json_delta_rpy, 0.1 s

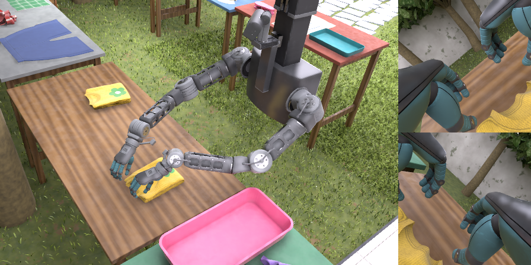R 799 -64 78, 25 14 -96, 84 46 28, 38, tips 15 21 124, 21 73 125, 4 74 125, -12 73 122. L 775 57 76, 28 -4 -96, -95 14 -28, 36, tips 15 -21 125, 21 -72 125, 4 -72 125, -12 -72 122. Base. Camera 1229 1092 1335, -45 -63 -63, -84 54 6

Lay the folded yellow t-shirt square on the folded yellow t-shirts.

{"right": {"position": {"x": -1.4, "y": -0.8, "z": 1.7}, "grip": 0.79, "thumb": {"thumb_x": -0.1, "thumb_y": -1.0, "thumb_z": 0.0}, "index": {"index_x": 0.0, "index_y": 1.4, "index_z": 0.1}, "middle": {"middle_x": 0.0, "middle_y": 2.3, "middle_z": 0.0}, "ring": {"ring_x": 0.0, "ring_y": 2.4, "ring_z": 0.1}}, "left": {"position": {"x": -4.3, "y": 1.0, "z": 6.3}, "rotation": {"roll": -0.5, "pitch": -0.5, "yaw": 0.0}}}
